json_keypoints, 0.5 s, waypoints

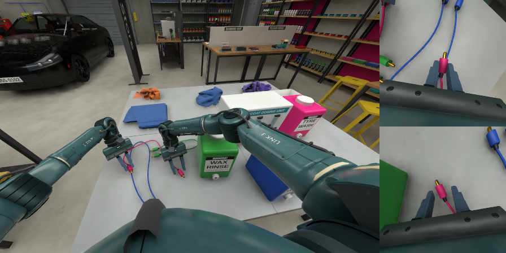R 426 -51 31, -52 -11 -85, -19 98 -1, 38. L 483 172 59, -49 -23 -84, -43 90 1, 17. Base. Head -15 42. Camera 110 -21 587, 72 -19 -67, -25 -97 0
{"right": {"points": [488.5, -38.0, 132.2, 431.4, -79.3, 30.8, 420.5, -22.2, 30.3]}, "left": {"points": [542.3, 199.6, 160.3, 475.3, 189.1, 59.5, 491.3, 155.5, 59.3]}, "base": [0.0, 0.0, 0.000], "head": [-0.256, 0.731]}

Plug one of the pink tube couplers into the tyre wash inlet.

{"right": {"points": [485.4, -40.1, 119.7, 428.2, -81.6, 18.4, 417.1, -24.5, 18.0]}, "left": {"points": [542.3, 199.8, 160.4, 479.0, 181.6, 59.6, 487.7, 163.3, 59.4]}, "base": [-0.1, 0.0, 0.000]}
